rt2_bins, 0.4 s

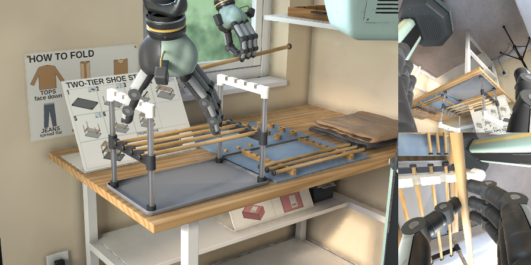R 284 -428 378, -36 28 -89, -58 68 45, 5, tips 0 -12 144, 23 10 147, 0 11 146, -23 11 146. L 459 360 405, -4 -26 -97, 99 -14 0, 126, tips 0 76 145, 23 -74 147, 0 -74 147, -23 -74 147. Base. Camera 419 1316 666, 0 -96 -29, -100 0 1

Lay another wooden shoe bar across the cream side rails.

0 181 177 112 114 117 119 255 128 128 128 128 128 128 128 128 128 128 128 128 129 129 128 128 128 128 0 128 128 128 128 128 128 128 128 128 128 128 128 128 128 128
